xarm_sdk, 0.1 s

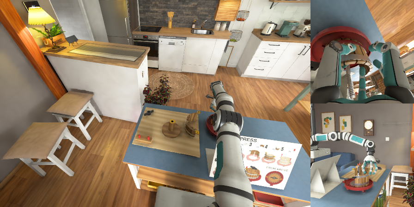R 814 -196 137, 3 -42 -91, -10 -90 42, 63, tips 0 -39 147, 37 -12 146, 23 32 147, -23 32 146, -44 -16 147. Base. Camera 26 201 877, 71 13 -69, 18 -98 0
arm.set_servo_cartesian([813.7, -195.7, 136.6, 155.1, -4.0, -4.2])
arm.set_gripper_position(339)
arm.move_thumb(0.0, -39.5, 146.7)
arm.move_index(36.9, -11.8, 146.5)
arm.move_middle(23.3, 32.4, 146.5)
arm.move_ring(-23.1, 31.8, 146.2)
arm.move_little(-43.7, -16.2, 146.9)
base.move(0.0, 0.0, 0.0)

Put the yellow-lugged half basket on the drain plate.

arm.set_servo_cartesian([809.2, -184.7, 170.5, 155.8, -4.7, -4.2])
arm.set_gripper_position(335)
arm.move_thumb(0.0, -39.0, 146.9)
arm.move_index(36.9, -12.2, 146.3)
arm.move_middle(22.9, 32.0, 146.4)
arm.move_ring(-23.5, 32.2, 146.5)
arm.move_little(-38.0, -12.5, 146.9)
